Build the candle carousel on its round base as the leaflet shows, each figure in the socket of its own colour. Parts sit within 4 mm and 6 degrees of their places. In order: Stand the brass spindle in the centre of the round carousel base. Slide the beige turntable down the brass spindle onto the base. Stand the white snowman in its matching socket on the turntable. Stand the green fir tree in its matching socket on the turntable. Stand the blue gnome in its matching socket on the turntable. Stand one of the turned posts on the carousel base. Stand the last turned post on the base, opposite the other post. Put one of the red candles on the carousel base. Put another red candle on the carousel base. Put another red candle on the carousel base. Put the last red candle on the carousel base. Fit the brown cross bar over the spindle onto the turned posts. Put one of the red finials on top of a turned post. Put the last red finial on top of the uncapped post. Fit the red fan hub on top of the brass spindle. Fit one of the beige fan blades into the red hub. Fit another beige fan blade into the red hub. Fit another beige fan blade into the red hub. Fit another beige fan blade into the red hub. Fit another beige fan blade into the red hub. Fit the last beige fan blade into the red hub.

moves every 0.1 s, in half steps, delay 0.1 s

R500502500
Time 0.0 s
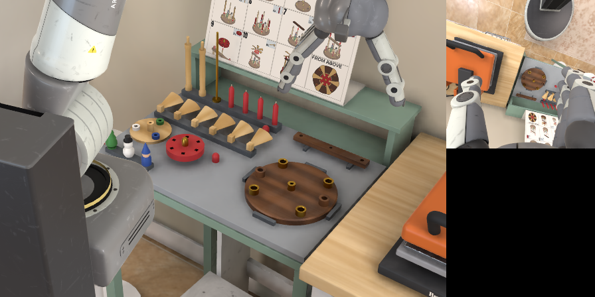C536 R554658515500600500406500535152t500408676i530590678m500590678r470590678e477556463

R500506500
R500518500e496514501
R500532500e494530501
R500544500e496540501
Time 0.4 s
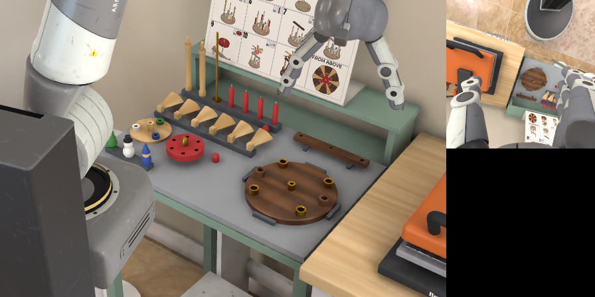C536 R554660515500600500406500535152t500408676i530590678m500590678r470590678e478557463

R500552500e500542500
R500552500e500542500
R500546500e498540500
R498542500e496538501
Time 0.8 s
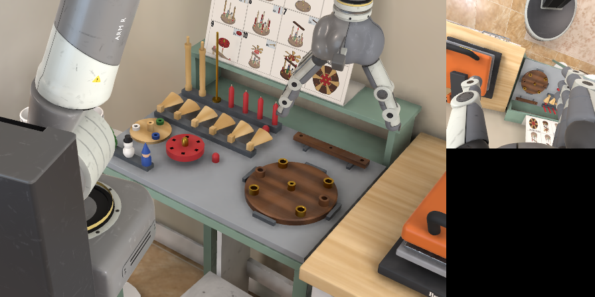C536 R555671515500600500406500535152t500408676i530590678m500590678r470590678e478566463

R498540500e496538501
R500540500e494538501
R500540500e496538501
R500540500e496538501
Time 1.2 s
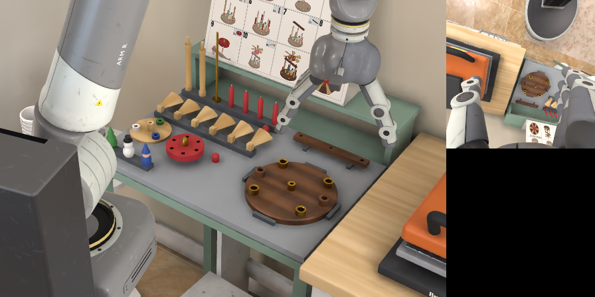C536 R554680515500600500406500535152t500408676i530590678m500590678r470590678e478575463

R500542500e496538501
R500536500e494538501
R500522500e490530500
hold
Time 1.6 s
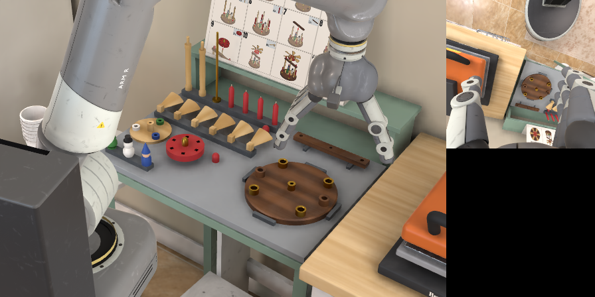C536 R554687515500600500406500535152t500408676i530590678m500590678r470590678e478584463

hold
hold
hold
hold
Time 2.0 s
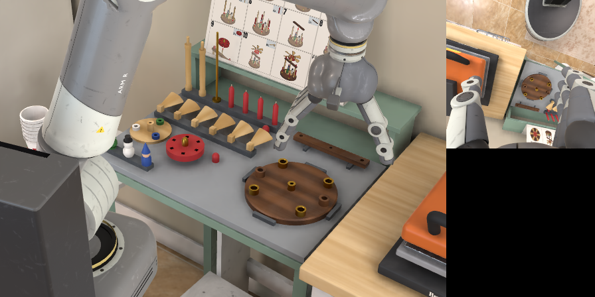C536 R554688515500600500406500535152t500408676i530590678m500590678r470590678e477586463

Ri500502499r500502499
Ri500509496r500509496
Ri500517491r500517491
Ri500523488r500523488
Ri500520488r500520488
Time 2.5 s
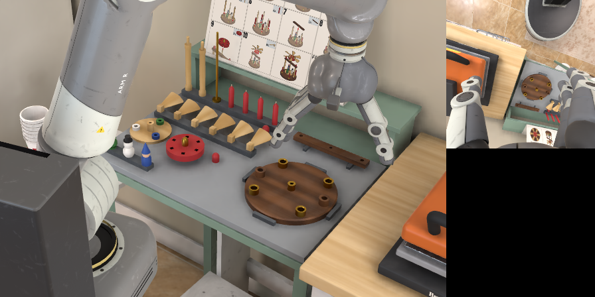C536 R554688515500600500406500535152t500408676i530602673m500590678r470602673e477586463

Ri500516489r500516489
Ri500510491r500510491
Ri500509492r500509492
Ri500505496r500505496
